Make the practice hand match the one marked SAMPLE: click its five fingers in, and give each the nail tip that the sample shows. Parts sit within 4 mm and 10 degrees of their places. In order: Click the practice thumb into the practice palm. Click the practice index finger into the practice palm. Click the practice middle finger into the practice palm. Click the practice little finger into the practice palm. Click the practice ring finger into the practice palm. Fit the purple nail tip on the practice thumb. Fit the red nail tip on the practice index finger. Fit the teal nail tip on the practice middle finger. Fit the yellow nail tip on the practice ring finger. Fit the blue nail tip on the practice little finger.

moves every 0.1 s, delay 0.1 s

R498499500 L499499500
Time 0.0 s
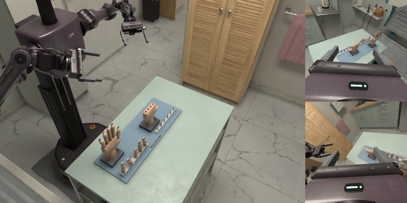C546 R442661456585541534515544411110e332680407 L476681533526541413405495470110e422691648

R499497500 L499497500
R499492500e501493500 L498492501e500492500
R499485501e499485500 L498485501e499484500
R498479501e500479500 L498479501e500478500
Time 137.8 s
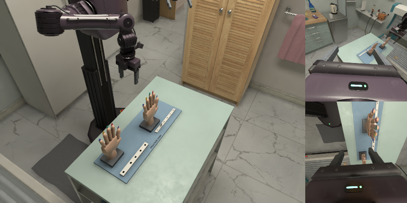C546 R468697476497600495584500445080e402610458 L536650574521541411403495474110e488660691

hold
hold
hold
hold
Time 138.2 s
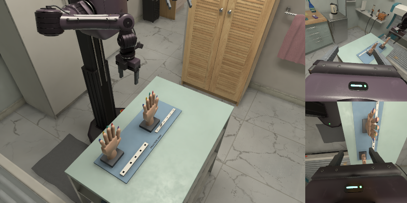C546 R468697476497600495584500445080e402610458 L536650574521541411403495474110e488660691

hold
hold
hold
hold
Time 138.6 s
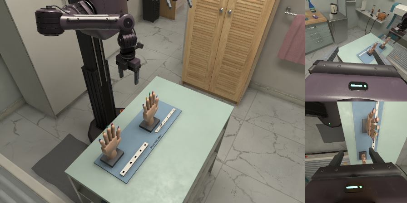C546 R468697476497600495584500445080e402610458 L536650574521541411403495474110e488660691

hold
hold
hold
hold
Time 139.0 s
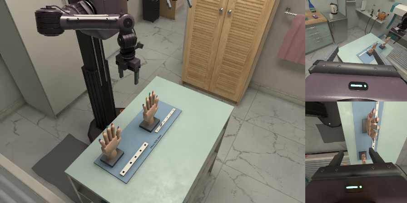C546 R468697476497600495584500445080e402610458 L536650574521541411403495474110e488660691

done
